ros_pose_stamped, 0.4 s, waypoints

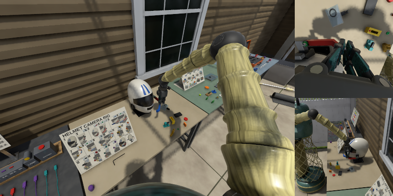R 851 -345 985, 1 0 -100, -100 -4 -1, 6. Base. Head -15 40. Camera 132 -23 1684, 74 -19 -64, -26 -97 0
pose: {position: {x: 0.8512, y: -0.3451, z: 0.9845}, orientation: {x: -0.722, y: 0.692, z: -0.005, w: 0.004}}
gripper: {position: 0.0064}
base: {forward: 0.0000, left: 0.0000, turn_left: 0.000}
head: {pan: -0.258, tilt: 0.699}

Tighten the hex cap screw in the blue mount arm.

pose: {position: {x: 0.8400, y: -0.3391, z: 0.9850}, orientation: {x: -0.329, y: 0.944, z: -0.003, w: 0.006}}
gripper: {position: 0.0004}
